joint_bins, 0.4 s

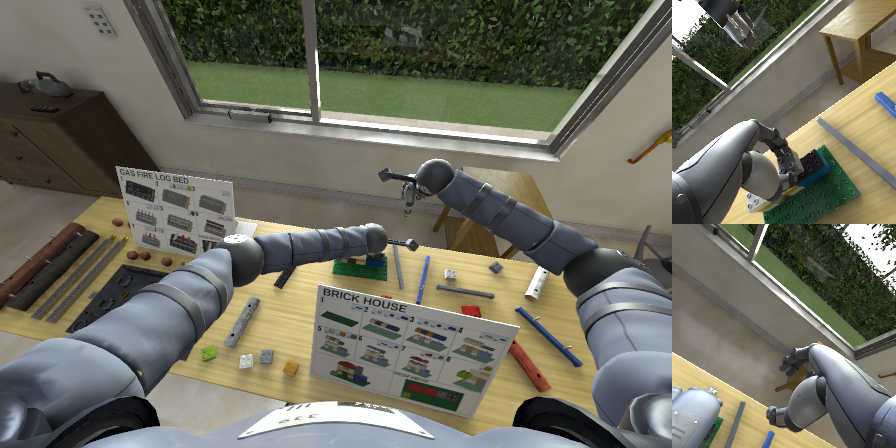R joints 55 40 -63 96 33 -77 62, 616 -212 245, 0 0 -100, 98 -19 0, 54, tips 15 12 124, 24 81 125, 7 81 126, -10 40 66, -22 40 59. L joints 57 -4 -94 62 24 -59 75, 557 -126 92, -1 0 -100, -98 19 0, 25, tips 15 -27 124, 23 -67 125, 7 -67 124, -10 -43 56, -22 -42 50. Torso joints 842. Base. Head 0 52. Camera 126 0 767, 62 0 -78, 0 -100 0

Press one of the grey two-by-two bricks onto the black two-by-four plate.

128 128 128 128 128 128 128 143 128 128 128 128 128 128 128 128 128 128 128 128 128 128 128 126 126 128 127 123 120 135 26 128 128 128 128 128 128 128 128 128 128 128 128 128 128 128 128 128 128 128 128 128
